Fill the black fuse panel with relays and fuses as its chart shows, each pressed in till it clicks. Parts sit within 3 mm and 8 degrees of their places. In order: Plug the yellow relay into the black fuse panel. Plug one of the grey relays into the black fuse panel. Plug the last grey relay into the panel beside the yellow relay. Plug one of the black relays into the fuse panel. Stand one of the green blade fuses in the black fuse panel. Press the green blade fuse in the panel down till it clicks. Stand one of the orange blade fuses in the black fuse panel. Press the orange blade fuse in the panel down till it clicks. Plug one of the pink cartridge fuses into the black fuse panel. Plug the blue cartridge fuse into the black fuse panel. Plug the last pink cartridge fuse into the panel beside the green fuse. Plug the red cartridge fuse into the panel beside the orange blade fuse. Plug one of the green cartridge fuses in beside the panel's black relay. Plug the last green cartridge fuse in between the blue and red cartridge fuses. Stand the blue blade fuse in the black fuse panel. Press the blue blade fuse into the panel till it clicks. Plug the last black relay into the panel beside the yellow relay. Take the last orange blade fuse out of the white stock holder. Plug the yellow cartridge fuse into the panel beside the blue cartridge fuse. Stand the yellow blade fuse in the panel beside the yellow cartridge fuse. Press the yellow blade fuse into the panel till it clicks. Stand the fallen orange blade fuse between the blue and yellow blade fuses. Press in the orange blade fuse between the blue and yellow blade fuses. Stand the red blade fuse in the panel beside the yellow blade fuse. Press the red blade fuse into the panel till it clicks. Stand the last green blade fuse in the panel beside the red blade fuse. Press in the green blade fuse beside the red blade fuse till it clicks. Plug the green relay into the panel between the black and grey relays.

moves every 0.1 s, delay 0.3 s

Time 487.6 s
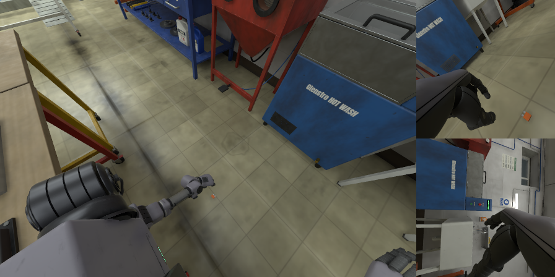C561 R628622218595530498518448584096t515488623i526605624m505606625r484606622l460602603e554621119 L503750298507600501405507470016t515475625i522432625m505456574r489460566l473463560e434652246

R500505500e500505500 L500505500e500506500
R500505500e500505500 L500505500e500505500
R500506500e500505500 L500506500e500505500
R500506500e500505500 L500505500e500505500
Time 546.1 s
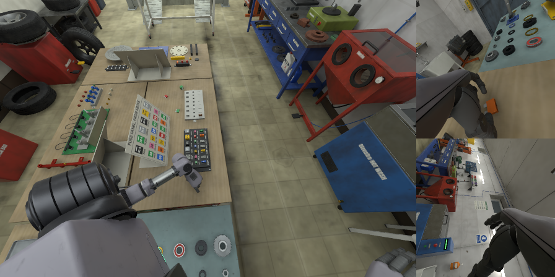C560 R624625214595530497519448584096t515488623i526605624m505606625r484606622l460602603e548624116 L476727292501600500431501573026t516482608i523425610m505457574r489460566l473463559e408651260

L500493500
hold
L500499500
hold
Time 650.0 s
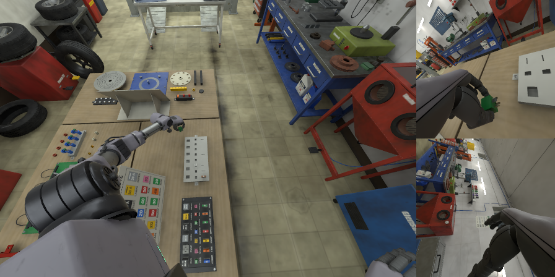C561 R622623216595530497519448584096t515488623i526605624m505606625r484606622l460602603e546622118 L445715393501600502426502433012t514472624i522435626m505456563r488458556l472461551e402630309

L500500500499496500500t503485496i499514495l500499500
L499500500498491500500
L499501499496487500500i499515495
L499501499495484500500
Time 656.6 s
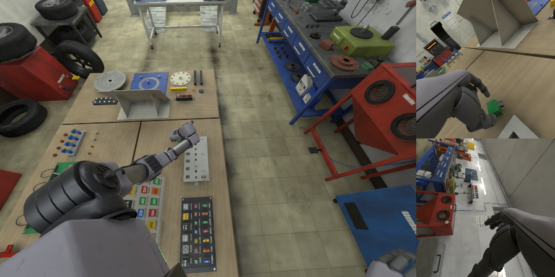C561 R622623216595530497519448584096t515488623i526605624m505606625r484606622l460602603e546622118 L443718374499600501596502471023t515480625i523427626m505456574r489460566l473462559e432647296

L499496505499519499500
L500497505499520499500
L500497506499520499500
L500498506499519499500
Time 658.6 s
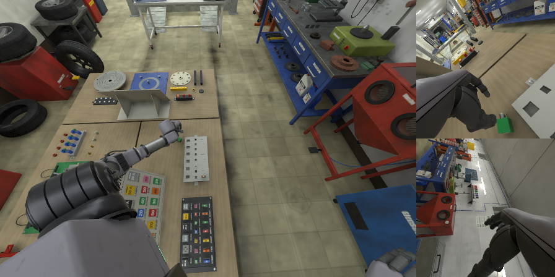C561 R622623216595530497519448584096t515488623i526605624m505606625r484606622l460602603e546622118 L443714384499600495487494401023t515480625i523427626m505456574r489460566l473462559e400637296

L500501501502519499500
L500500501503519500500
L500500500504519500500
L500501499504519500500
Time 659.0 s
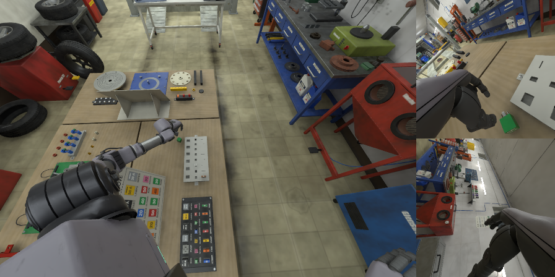C561 R622623216595530497519449584096t515488623i526605624m505606625r484606622l460602603e546622118 L443714385498600497459497409023t515480625i523427626m505456574r489460566l473462559e397635298

L500501498504519500500
L500501498505518500500
L500501497506518500500
L500501496506519501500
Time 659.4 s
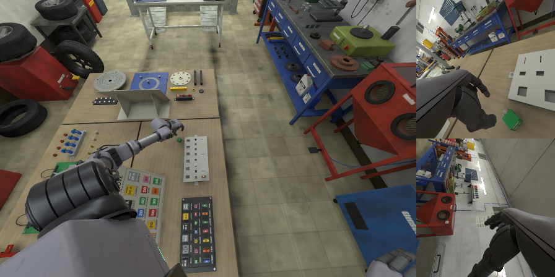C561 R622623216595530497519449584096t515488623i526605624m505606625r484606622l460602603e546622118 L443715385498600503435501424023t515480625i523427626m505456574r489460566l473462559e394632300

L500500496506519501500
L500500496507518500500
L499500495508518500500
L499501493508518500500
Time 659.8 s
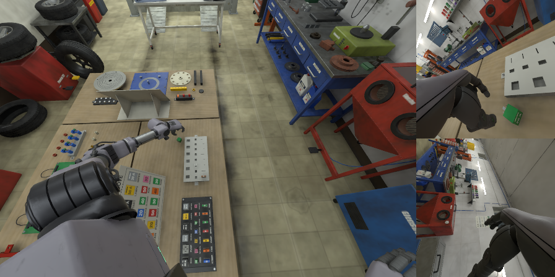C561 R622623216595530497519449584096t515488623i526605624m505606625r484606622l460602603e546622118 L444715384499599512417507444023t515480625i523427626m505456574r489460566l473462559e392629302

L500500493509517500500
L500500492510517500500
L499499491510517501500
L499499492510517500500
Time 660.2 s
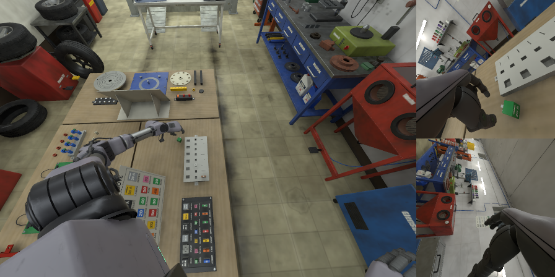C561 R622623216595530497519448584096t515488623i526605624m505606625r484606622l460602603e546622118 L444715382504597524406512468023t515480625i523427626m505456574r489460566l473462559e389625304

L499499491511516500500
L499499491511516500500
L498499489511516500500
L498498490512515499500
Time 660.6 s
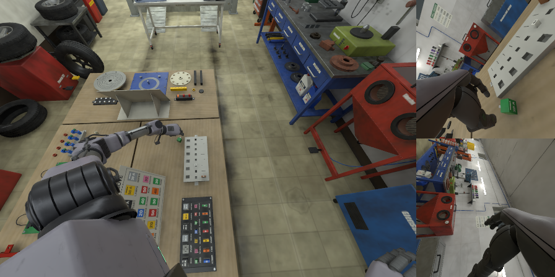C561 R622623216595530497519448584096t515488623i526605624m505606625r484606622l460602603e546622118 L443715379511592537401515494023t515480625i523427626m505456574r489460566l473462559e387621306

L497498490512515498500
L498498491510513498500
L498499493508510499500
L498499495506506499500
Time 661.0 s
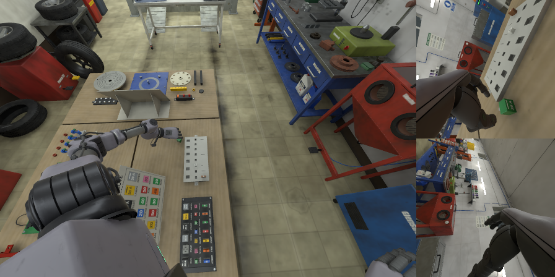C561 R622623216595530497519448584096t515488623i526605624m505606625r484606622l460602603e546622118 L443714375521585549403514518023t515480625i523427626m505456574r489460566l473462559e384618307

hold
hold
hold
hold
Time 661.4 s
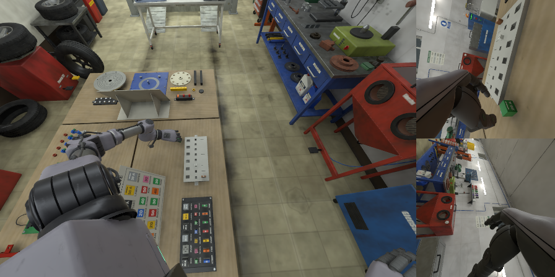C561 R622623216595530497519449584096t515488623i526605624m505606625r484606622l460602603e546622118 L442713373529579555406513531023t515480625i523427626m505456574r489460566l473462559e384617306

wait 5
L501500499
hold
hold
hold
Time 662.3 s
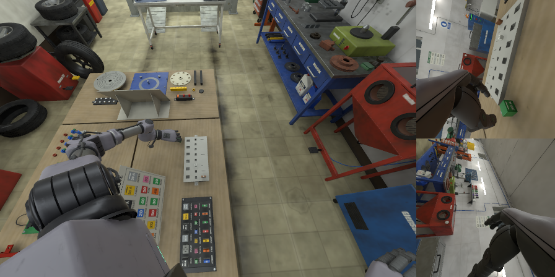C561 R622623216595530497519448584096t515488623i526605624m505606625r484606622l460602603e546622118 L443713373529579554406513531023t515480625i523427626m505456574r489460566l473462559e383617307

L499509503
L498519504500499500500
L499523502
L500522501
L500518501
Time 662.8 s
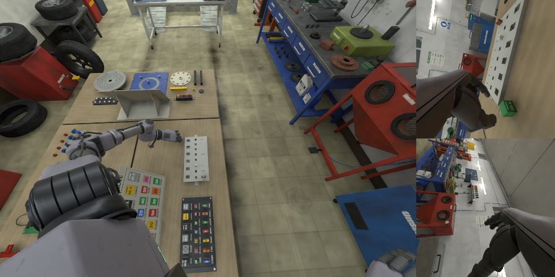C561 R622623216595530497519448583096t515488623i526605624m505606625r484606622l460602603e546622118 L442714373529579554406513531023t515480625i523427626m505456574r489460566l473462559e385619306

L500513500
L500508499
L500505500
L500503500
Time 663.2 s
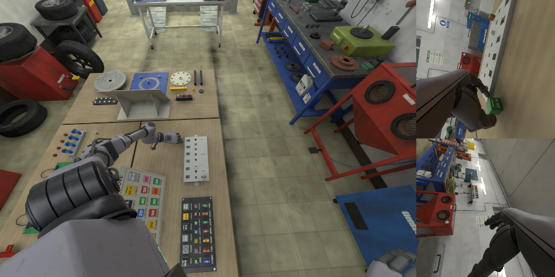C561 R622623216595530497519448584096t515488623i526605624m505606625r484606622l460602603e546622118 L442723374529579555406514530023t515480625i523427626m505456574r489460566l473462559e393627305

hold
hold
Lt500498500i500502500
Lt500495500i500506500
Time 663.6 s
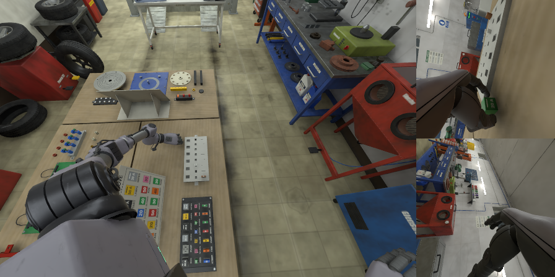C561 R622623216595530497519448584096t515488623i526605624m505606625r484606622l460602603e546622118 L442726374529579555406513530023t515480625i523427626m505456574r489460566l473462559e395629305

Lt500495500
Lt500495500i500506500
Lt500495500i500506500
Lt500495500i500506500
Lt500497499i500504499
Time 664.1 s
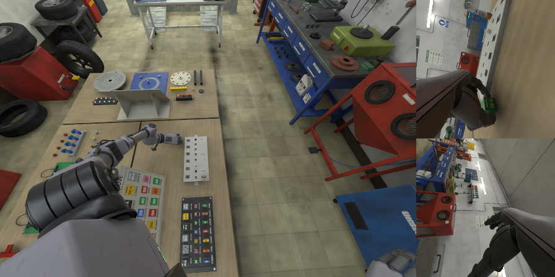C561 R622623216595530497519448584096t515488623i526605624m505606625r484606622l460602603e546622118 L442726373529579555406513530018t515477625i522431626m505456574r489460566l473462559e395629305

Lt501493498i500508497m500500498r500500498l500500499
Lt501488497i499512496m500500497r500500497l500500497
Li499511496m500500497r500500497
Lt502487497i499512497m500500497r500500497l500500498
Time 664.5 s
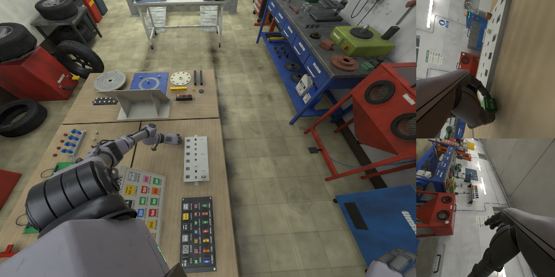C561 R622623216595530497519449584096t515488623i526605624m505606625r484606622l460602603e546622118 L442726373529579555406513530013t515474625i522435626m505456574r489460566l473462559e395629305

L500498500m500500497r500500497l500500498
L500496500m500500497r500500497l500500498
L499493501
L499489501i499512496m500500497r500499497l500499498
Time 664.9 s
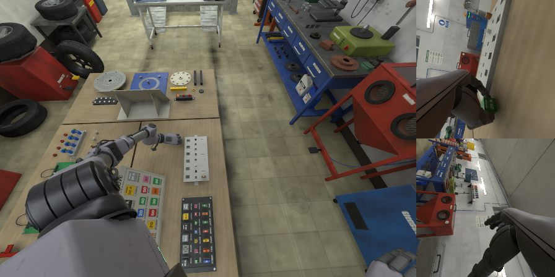C561 R622623216595530497519448584096t515488623i526605624m505606625r484606622l460602603e546622118 L442726373529579555406513530012t514474624i522436625m505456571r489460562l473462556e395629305

L500484500
L500481499m500500497r500499498l500499498
L500481500
L500483500t503488497m500499498r500499499l500499498
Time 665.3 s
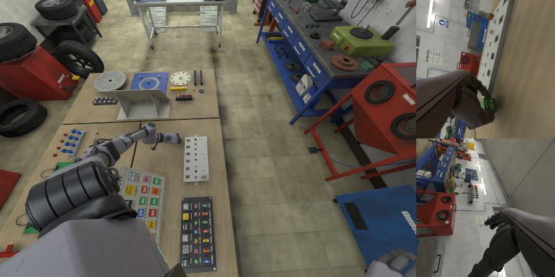C561 R622623216595530497519448584096t515488623i526605624m505606625r484606622l460602603e546622118 L442723374529579555406513530012t514473624i522436626m505456567r488459559l473462554e392627305

L501490500
hold
hold
hold
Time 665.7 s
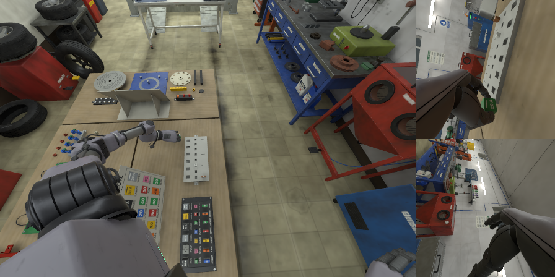C561 R622623216595530497519448584096t515488623i526605624m505606625r484606622l460602603e546622118 L442715374528579555406513530012t514473624i522436626m505456564r488458556l472461552e385620306

hold
hold
L499500499496497499500t504480494i499518493
L499500499492494498500t504474491i498524489
L499499499489491496500t504473491r500499500
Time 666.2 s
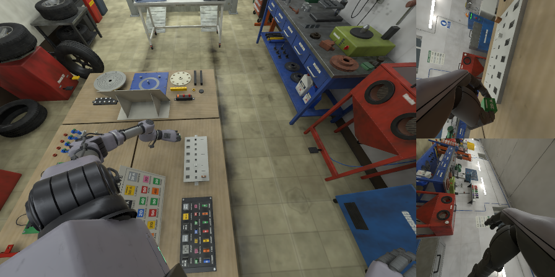C561 R622623216595530497519448584096t515488623i526605624m505606625r484606622l460602603e546622118 L442714374529579555406513530013t514474624i522436626m505455563r488458556l472460551e385619306

L499499499487490495500t505474491i498524489
L498500498486489495500t506474491l500499500
L498500498485488495500
L498500497485488495500
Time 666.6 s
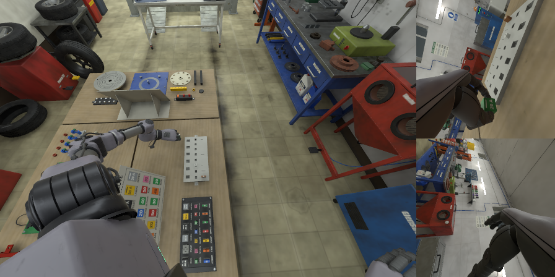C561 R622623216595530497519448584096t515488623i526605624m505606625r484606622l460602603e546622118 L442714373527584547404520519012t513473624i522437625m505455563r488457556l472460551e385619306

L498500497485488495500
L498500498486489495500
L498500498486489495500
L498500498485488495500
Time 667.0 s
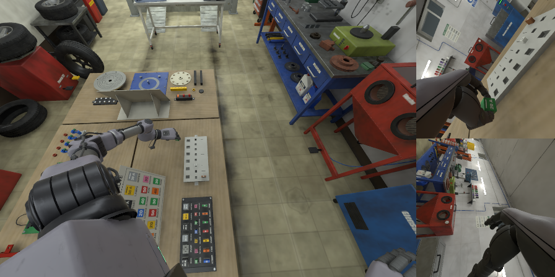C561 R622623216595530497519448584096t515488623i526605624m505606625r484606622l460602603e546622118 L441715371526591533404529497012t513472624i522437625m505455563r488457556l472459551e385619307

L498500497485488495500
L498500497486489495500
L498500498486489495500
L497500498485488495500
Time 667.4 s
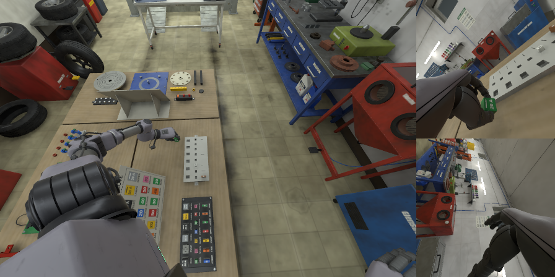C561 R622623216595530497519448584096t515488623i526605624m505606625r484606622l460602603e546622118 L440715370528594519408532477012t513472624i522437625m505455563r488457556l472459551e385618307

L497500498485488495500
L497500497485488495500t507474491
L498500497486488495500
L497499498485488494500
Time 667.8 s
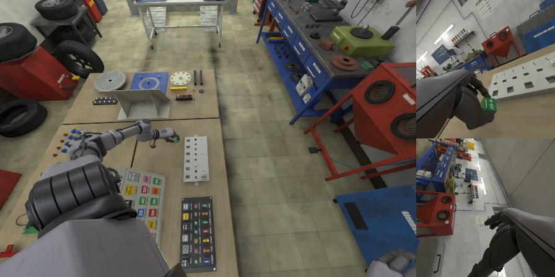C561 R622623216595530497519448584096t515488623i526605624m505606625r484606622l460602603e546622118 L440715368533594504416531456012t513472624i522437625m505455563r488457556l472459551e384618307

L497499498485489494500
L497499498486489495500
L497499497485488495500
L497500497485488495500
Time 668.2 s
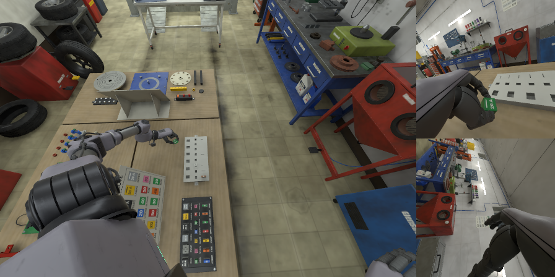C561 R622623216595530497519449584096t515488623i526605624m505606625r484606622l460602603e546622118 L439715367541591490428525435012t514473624i522437625m505455563r488457556l472459551e384618306

L497500498485488495500
L497501497486489495500
L496501497486489495500
L496503497485488494500
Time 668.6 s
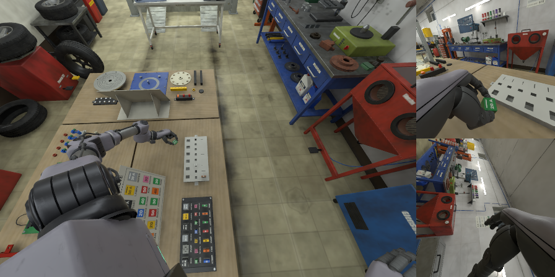C561 R622623216595530497519448584096t515488623i526605624m505606625r484606622l460602603e546622118 L438714365550584479442514420012t515473624i522437625m505455563r488457556l472459551e384618306

L497504498485488494500
L498507497486489495500
L497511498488491495500
L498515499493494497500
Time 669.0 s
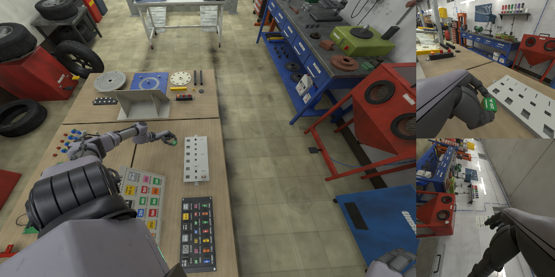C561 R622623216595530497519448584096t515488623i526605624m505606625r484606622l460602603e546622118 L437715364562573470459498409012t515473624i522437625m505455563r488457556l472459551e384619305

L499517500
L500515500
L500512500500500500500
L500506500
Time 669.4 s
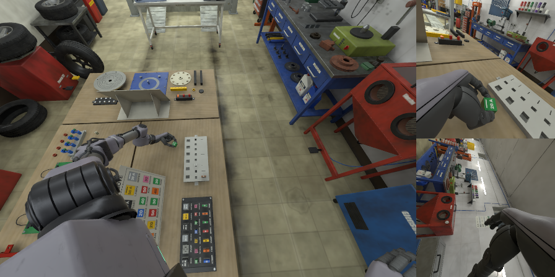C561 R622623216595530497519449584096t515488623i526605624m505606625r484606622l460602603e546622118 L436719363569564468469487406012t515473624i522437625m505455563r488457556l472459551e388624304

hold
L500500500
hold
hold
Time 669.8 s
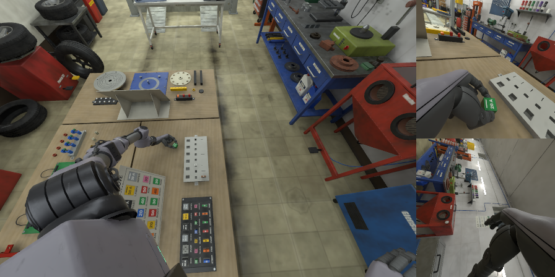C561 R622623216595530497519448583096t515488623i526605624m505606625r484606622l460602603e546622118 L436723363570564468469487406012t515473624i522437625m505455563r488457556l472459551e394628305

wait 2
Lt504486497i499513496
Lt501500500i500501500
Lt500501500i500499500
hold
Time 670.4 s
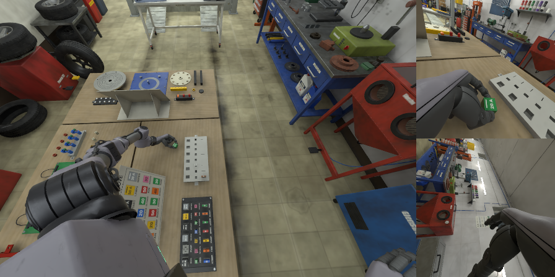C561 R622623216595530497519448584096t515488623i526605624m505606625r484606622l460602603e546622118 L436723363569565468469487406012t515473624i522437625m505455563r488457556l472459551e394628305

Lt500500499i500500499
Lt500501500i500499500
Lt500504500i500496500m500500501
Lt500506500i501492500m500501505r500502504l500502504
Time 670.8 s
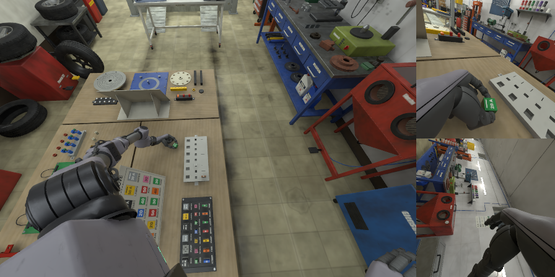C561 R622623216595530497519449584096t515488623i526605624m505606625r484606622l460602603e546622118 L436723363569565468469487406015t515475624i522434626m505455563r488457556l472459551e394628305

Lt500504500i500494500m500500506r500503506l500501504
Lm500500506r500503507l500501504
Lm500500506r500501505l500501504
Lr500500504l500501504
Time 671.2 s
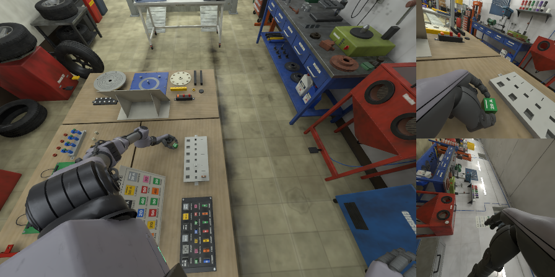C561 R622623216595530497519448584096t515488623i526605624m505606625r484606622l460602603e546622118 L436723363569565468469487406021t515479624i523430626m505456565r488458557l472460552e394628305

Lt501499500l500501503
Lm500500501
hold
L500499500
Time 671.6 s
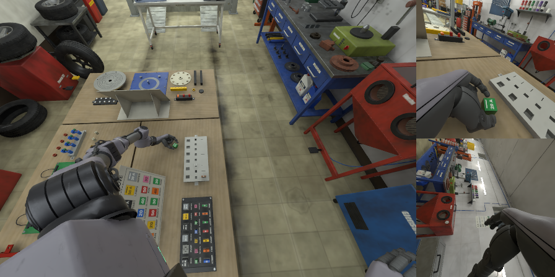C561 R622623216595530497519448584096t515488623i526605624m505606625r484606622l460602603e546622118 L436723363569565468469487406024t515480624i523427626m505456573r489460566l473462559e394628305

L500492500
L499480501
L498469500
L499462500
L501469499
L501484499
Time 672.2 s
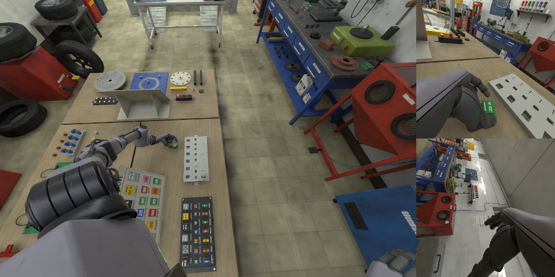C561 R622623216595530497519449584096t515488623i526605624m505606625r484606622l460602603e546622118 L436719363569565468469487406023t515480624i523427626m505456574r489460566l473462559e389625304

L501497499
hold
hold
Lt500501500i500499500m500500501
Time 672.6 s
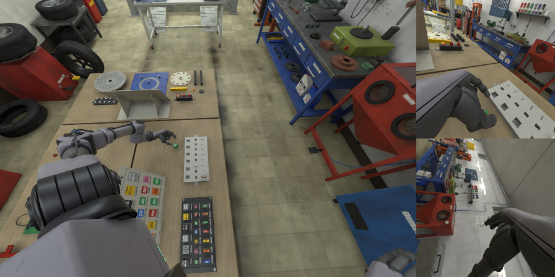C561 R622623216595530497519448583096t515488623i526605624m505606625r484606622l460602603e546622118 L436708363569565468469487406023t515480624i523427626m505456574r489460566l473462559e379612306

Lt499508501i501490502m500500512
Lt499519502i502482502m500486535
Lt500527499i503474499m500463546
Lt501523497i502478497m500443535
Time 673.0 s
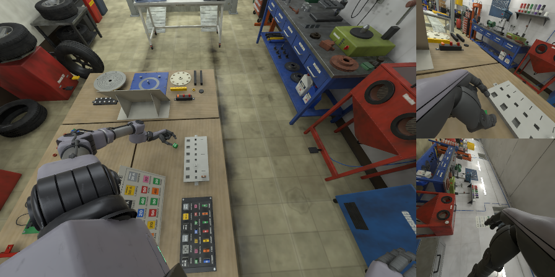C561 R622623216595530497519448584096t515488623i526605624m505606625r484606622l460602603e546622118 L436708363569565468469487406024t515480624i523426626m505456575r489460566l473462559e379613306

Lm500454515
Lm500473502
hold
Lt500501500
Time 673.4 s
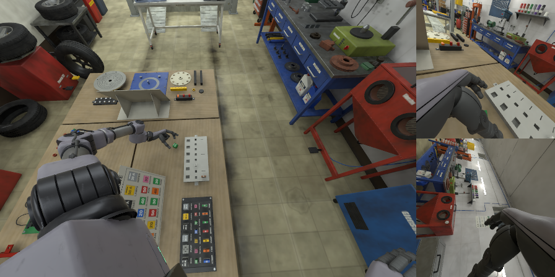C561 R622623216595530497519448584096t515488623i526605624m505606625r484606622l460602603e546622118 L436708363569565468469487406081t515506624i525399626m505421624r489460566l473462559e379613306

Lt500494501i500501500m500501499
L500500500501503501500t500490502i500504501m500505500
L501500500504507502500t500488501i499507501m500508500
L502499500507511502500t500489500i499509500m500509500
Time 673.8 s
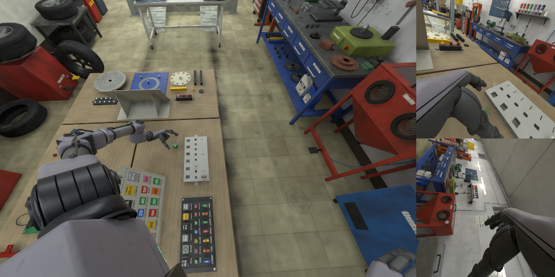C561 R622623216595530497519448584096t515488623i526605624m505606625r484606622l460602603e546622118 L436708363569565468469487406096t515512623i526395625m505394626r489460566l473462559e379613306

L502499500508514503500t500490500i499510500m500510500
L502499499509516503500t500490500i499510500m500510500
L503498500509516503500t500490500i499510500m500511500
L502499499509516504500t500489500i499510500m500511500
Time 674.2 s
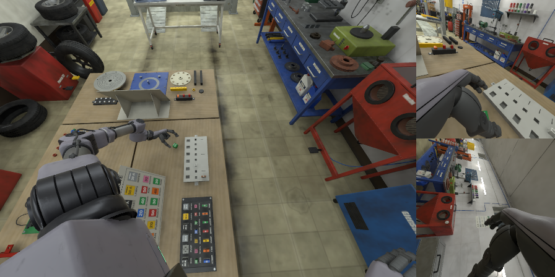C561 R622623216595530497519449584096t515488623i526605624m505606625r484606622l460602603e546622118 L436708362564569465459492409078t515497625i525405625m505404625r489460566l473462559e380613307

L502499500510516504500t500496500i499510500m500511500
L502499499510516503500t500498500i500505500m500505500
L502499499509516503500t500498500i500505500m500505500
L502500499509516503500t500497500i500504500m500504500
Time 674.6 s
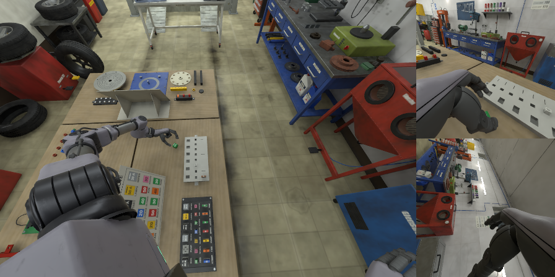C561 R622623216595530497519449584096t515488623i526605624m505606625r484606622l460602603e546622118 L437708362553576461441500419055t515486625i524416625m505416625r489460566l473462559e382614309

L502500500509516503500t500499500i500501500m500501500
L502500499509517503500t500491498i500505499m500505499r500500499l500500499
L502500499509517503500t499499500i500501500m500501500r500500501l500500501
L502500499509516503500t500494499i500504499m500504499r500500499l500500499
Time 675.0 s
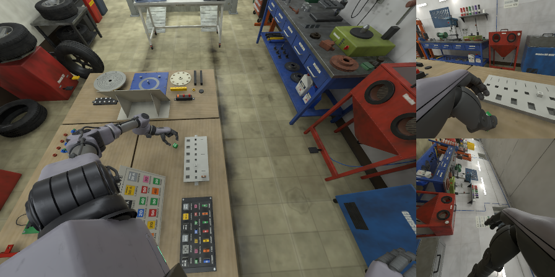C561 R622623216595530497519448584096t515488623i526605624m505606625r484606622l460602603e546622118 L437708362539584462422508438043t516482625i523424626m505424625r489460566l473462559e384615310

L502500499509516503500t500503500i500499500m500499500r500500501l500500501
L502500500509516502500t500502500
L501500500509517502500
L501500499509517502500
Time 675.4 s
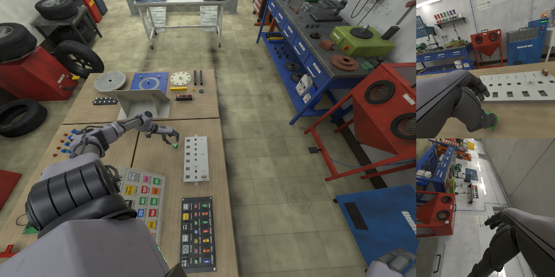C561 R622623216595530497519449584096t515488623i526605624m505606625r484606622l460602603e546622118 L437708361526590466409511460035t515477624i523428625m505427625r489460566l473462559e387616312

L501500499509517503500
L501501499509516503500
L502501500509517502500
L502501500509517502500
